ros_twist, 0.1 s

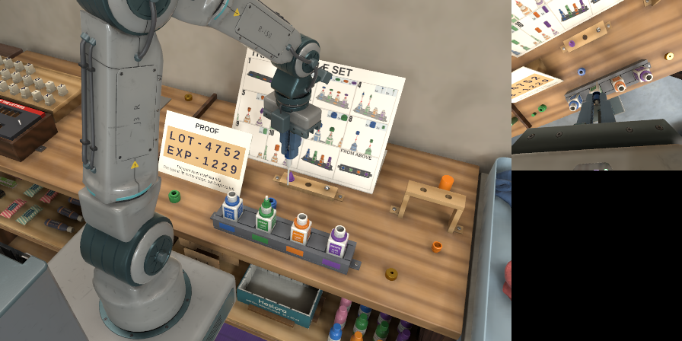R 424 -131 229, 1 -1 -100, -31 -95 0, 11. Base. Camera -251 -364 832, 66 31 -68, 42 -91 0

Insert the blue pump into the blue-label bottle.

twist: {linear: {x: -0.117, y: 0.223, z: -0.008}, angular: {x: 0.00, y: 0.00, z: 0.00}}
gripper: {position: 0.008}
cmd_vel: {linear: {x: 0.000, y: 0.000}, angular: {z: 0.00}}
